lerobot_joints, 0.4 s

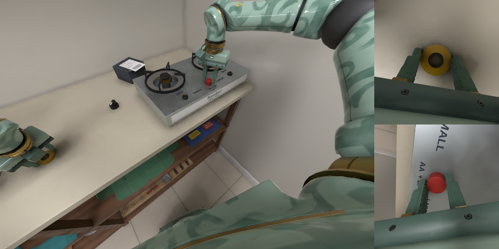R joints 123 43 -117 82 -102 98 -128, 578 -295 95, -1 0 -100, 74 68 -1, 29. L joints 124 58 -129 117 -138 87 83, 509 353 16, 28 29 -92, 72 -70 0, 49. Torso joints 245. Base. Camera 175 -28 410, 55 -23 -80, -38 -93 0
{"right_j1.pos": 123.2, "right_j2.pos": 42.9, "right_j3.pos": -116.6, "right_j4.pos": 82.3, "right_j5.pos": -102.0, "right_j6.pos": 97.6, "right_j7.pos": -128.0, "right_grip.pos": 26, "left_j1.pos": 124.2, "left_j2.pos": 57.7, "left_j3.pos": -128.7, "left_j4.pos": 116.8, "left_j5.pos": -137.7, "left_j6.pos": 87.4, "left_j7.pos": 83.2, "left_grip.pos": 44, "t1.pos": 245.1, "forward.pos": 0.0, "left.pos": 0.0, "turn_left.pos": 0.0}

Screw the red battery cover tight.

{"right_j1.pos": 122.6, "right_j2.pos": 43.0, "right_j3.pos": -115.8, "right_j4.pos": 82.1, "right_j5.pos": -102.6, "right_j6.pos": 97.9, "right_j7.pos": -115.8, "right_grip.pos": 15, "left_j1.pos": 124.2, "left_j2.pos": 57.6, "left_j3.pos": -128.7, "left_j4.pos": 116.7, "left_j5.pos": -137.7, "left_j6.pos": 87.4, "left_j7.pos": 83.2, "left_grip.pos": 33, "t1.pos": 245.1, "forward.pos": 0.0, "left.pos": 0.0, "turn_left.pos": 0.0}
